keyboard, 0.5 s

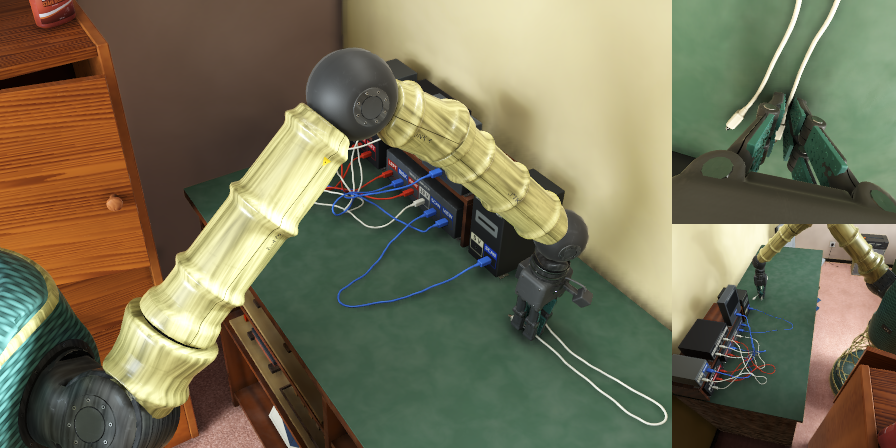R 325 1021 980, -8 99 10, -79 0 -61, 10. Base. Camera 1862, -2 62 78, 100 3 0

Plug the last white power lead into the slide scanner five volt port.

> a22 r52 w18 e12 x5
